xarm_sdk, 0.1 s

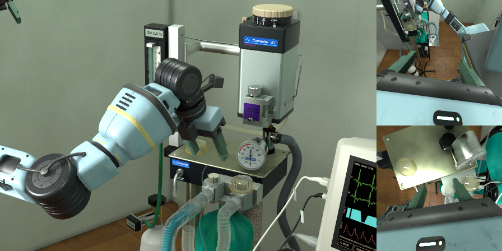R 493 -587 44, 46 7 -89, 28 -96 7, 64. L 304 56 244, -8 -89 -44, -98 15 -12, 110. Camera -334 -1530 576, 59 72 -35, 78 -63 1
right.set_servo_cartesian([492.7, -587.2, 44.0, 175.6, -27.2, 18.4])
right.set_gripper_position(498)
left.set_servo_cartesian([304.4, 55.9, 243.8, -164.3, -62.6, -112.9])
left.set_gripper_position(850)

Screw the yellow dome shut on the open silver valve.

right.set_servo_cartesian([500.4, -570.4, 46.3, 174.8, -23.2, 26.3])
left.set_servo_cartesian([304.5, 56.2, 243.8, -164.3, -62.6, -112.9])
